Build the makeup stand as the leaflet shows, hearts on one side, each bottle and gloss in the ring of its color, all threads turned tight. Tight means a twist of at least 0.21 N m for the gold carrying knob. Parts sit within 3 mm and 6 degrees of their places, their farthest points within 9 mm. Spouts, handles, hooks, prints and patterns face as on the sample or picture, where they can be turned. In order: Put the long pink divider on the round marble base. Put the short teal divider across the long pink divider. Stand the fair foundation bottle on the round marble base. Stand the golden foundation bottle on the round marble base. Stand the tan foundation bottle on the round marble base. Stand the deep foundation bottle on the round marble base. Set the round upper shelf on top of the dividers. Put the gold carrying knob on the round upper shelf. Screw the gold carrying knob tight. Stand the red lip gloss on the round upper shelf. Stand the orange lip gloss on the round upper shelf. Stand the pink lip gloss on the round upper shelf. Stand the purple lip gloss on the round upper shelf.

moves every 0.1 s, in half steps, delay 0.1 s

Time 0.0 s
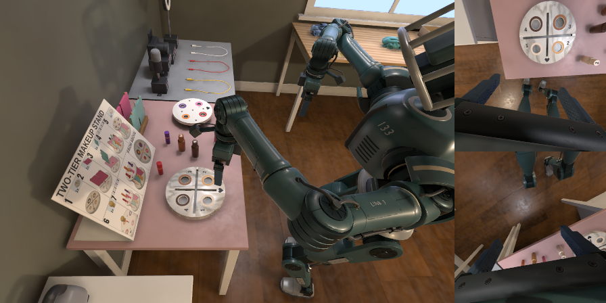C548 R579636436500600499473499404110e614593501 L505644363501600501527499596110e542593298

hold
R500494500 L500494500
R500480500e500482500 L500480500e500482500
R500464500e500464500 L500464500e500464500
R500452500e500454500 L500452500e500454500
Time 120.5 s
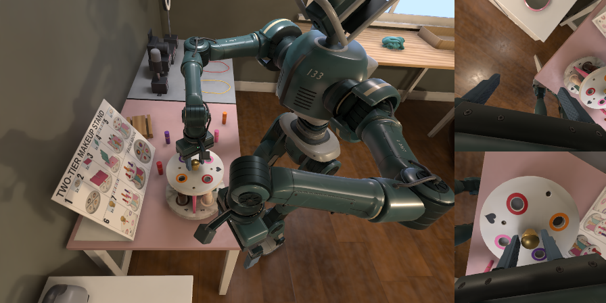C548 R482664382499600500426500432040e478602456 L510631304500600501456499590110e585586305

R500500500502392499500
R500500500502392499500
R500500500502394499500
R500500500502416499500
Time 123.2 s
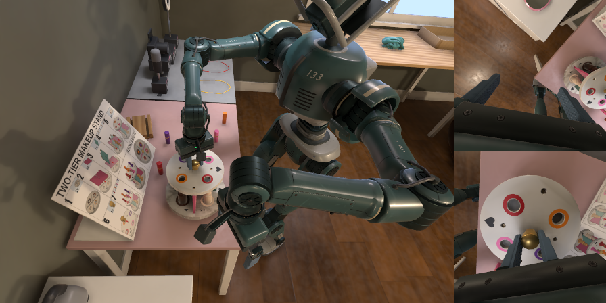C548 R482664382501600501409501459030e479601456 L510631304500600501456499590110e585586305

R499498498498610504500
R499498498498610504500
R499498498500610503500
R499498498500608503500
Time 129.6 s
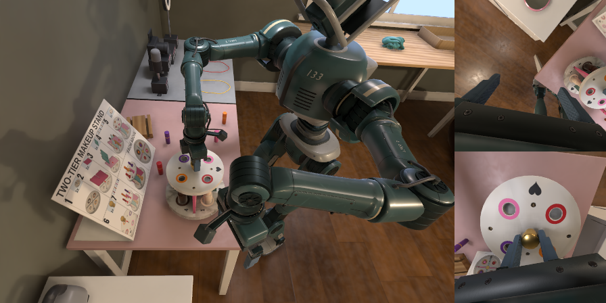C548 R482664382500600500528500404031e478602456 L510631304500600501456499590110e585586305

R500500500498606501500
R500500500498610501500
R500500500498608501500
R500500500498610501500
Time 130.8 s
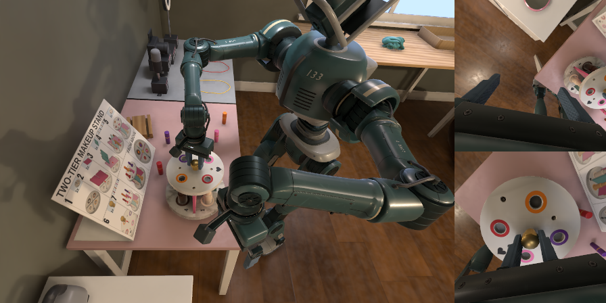C548 R482664382501600500407501537030e478602456 L510631304500600501456499590110e585586305

R500498500501610502500
R500498500501610502500
R500498500501608502500
R500498500501608502500
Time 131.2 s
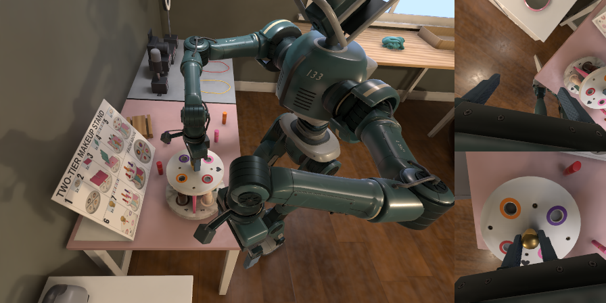C548 R482664382501600499462501593030e478601456 L510631304500600501456499590110e585586305

R500498500501608502500
R500498500501610502500
R500498500501610502500
R500498500500604500500
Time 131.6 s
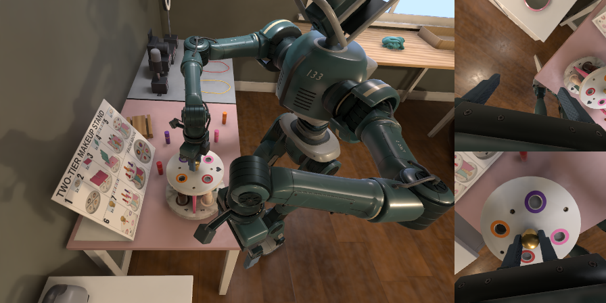C548 R482664382500600500549500587030e478601456 L510631304500600501456499590110e585586305

R500498500500584500500
R500498500500562500500
R500498500500532500500
hold
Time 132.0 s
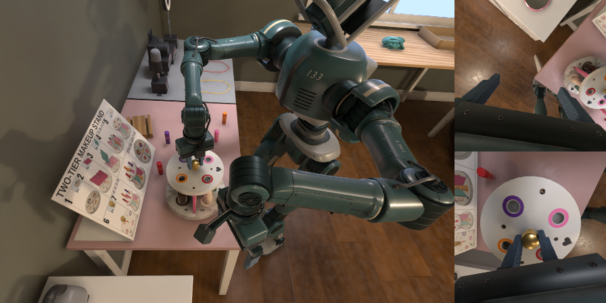C548 R482664382500600500590500543030e479601456 L510631304500600501456499590110e585586305

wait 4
R500496500
hold
hold
R500496500500480500510
R500496500500456500500
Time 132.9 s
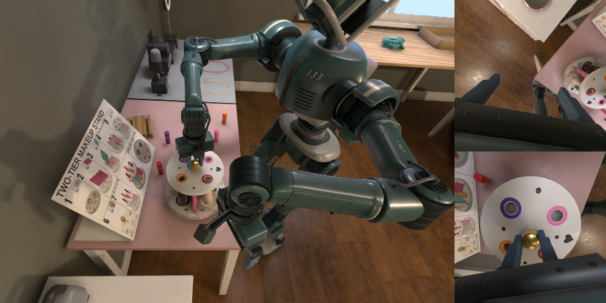C548 R482664382500600500592500540031e479601456 L510631304500600501456499590110e585586305

R500500500500428500500
R500502500500406500500
R500502500502394499500
R501500502502392499500
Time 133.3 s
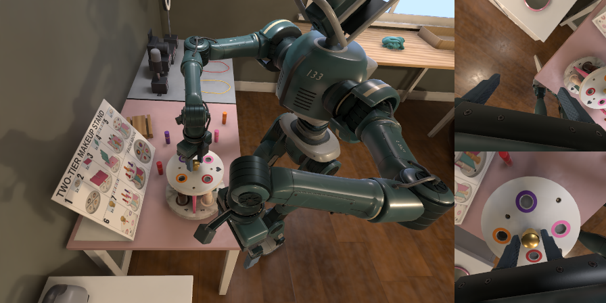C548 R482664382500600500555500583040e478601456 L510631304500600501456499590110e585586305

R500500500502390499500
R500500500500390500500
R500500500500390500500
R500500500502392499500
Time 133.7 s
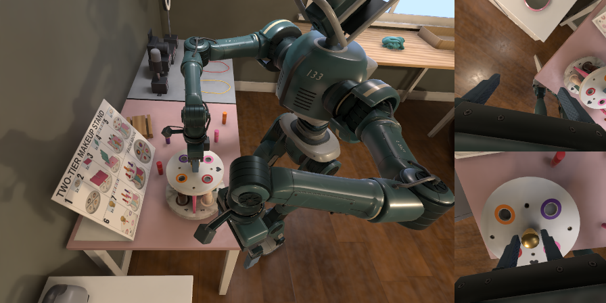C548 R482664382500600500478500598040e478602456 L510631304500600501456499590110e585586305

R500500500502392499500
R500500500500392500500
R500500500500390500500
R500500500502390499500
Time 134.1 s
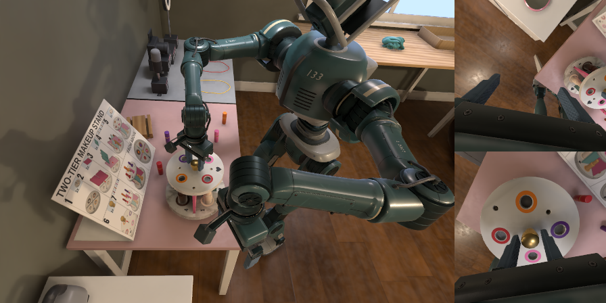C548 R482664382500600500421500561040e478602456 L510631304500600501456499590110e585586305

R500500500502390499500
R500500500502390499500
R500500500502392499500
R500500500502392499500
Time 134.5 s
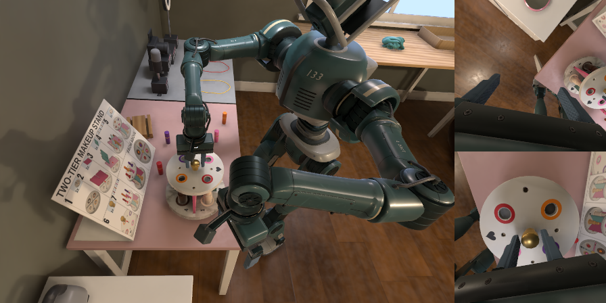C548 R482664382500600500403500475040e478602456 L510631304500600501456499590110e585586305

R500500500500392500500
R500500500499392498500
R500500500502390499500
R500500500502390499500
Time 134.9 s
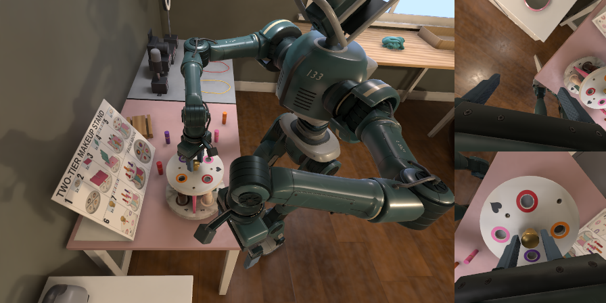C548 R482664382500600500450500414040e478602456 L510631304500600501456499590110e585586305

R500500500502392499500
R500500500502396499500
R500500500500416500500
R500500500500440500500
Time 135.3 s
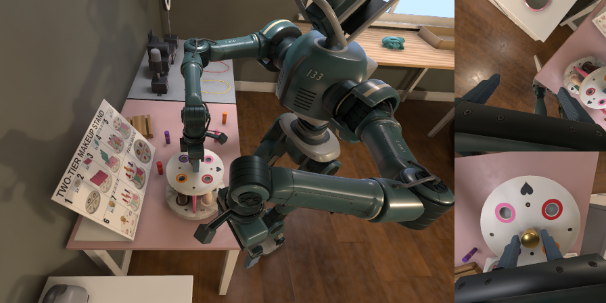C548 R482664382500600500524500403040e478602456 L510631304500600501456499590110e585586305

R500500500500468500500
hold
hold
hold
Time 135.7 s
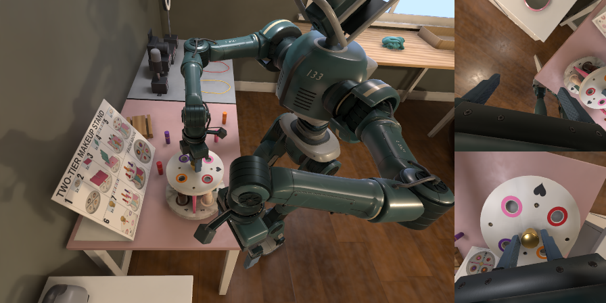C548 R482664382500600500543500410040e478603456 L510631304500600501456499590110e585586305

hold
hold
R500502500
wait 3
R500500500500520500460
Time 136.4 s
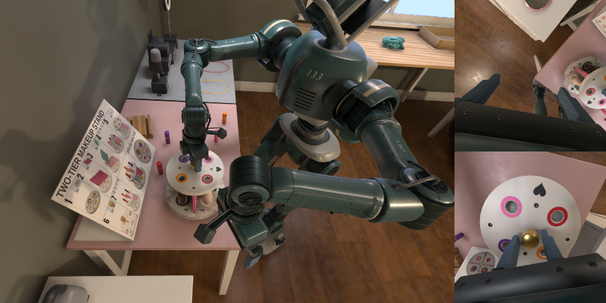C548 R482664382500600500543500410040e478603456 L510631304500600501456499590110e585586305

R500500500500544500500
R500500500500572500500
R500500500498596501500e500492503
R500500500498608501500
